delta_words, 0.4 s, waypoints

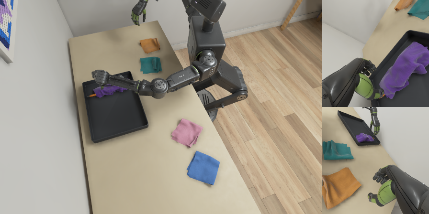R -141 886 1270, 1 100 -1, -68 0 -73, 41, tips 15 19 124, 21 75 125, 4 75 125, -12 76 122, -28 78 109. L -366 956 760, -30 95 2, 24 9 -97, 57, tips 15 -12 125, 21 -83 125, 4 -84 125, -13 -82 122, -27 -84 109. Base. Camera 1835, 0 85 52, 100 0 0

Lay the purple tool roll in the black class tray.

R right 0 open 1t500500500i500500500m500500500r500500500l500500500 L left 34 down 12 near 18 tipnear 3 ccw 4 tipleft 11 close 13t500494500i500508500m500508500r500507500l500507500
